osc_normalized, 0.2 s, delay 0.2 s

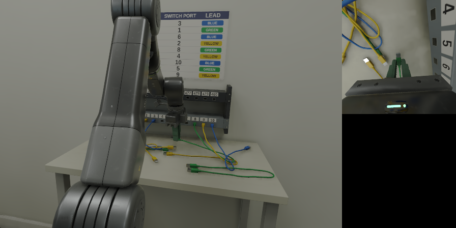R 610 169 850, 19 2 -98, 98 11 19, 13. Base. Camera -145 -244 1144, 84 50 -22, 51 -86 3

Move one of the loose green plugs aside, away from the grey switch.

[-0.127, -0.090, 0.182, -0.025, 0.038, 0.355, 1.00, 0.000, 0.000, 0.000]
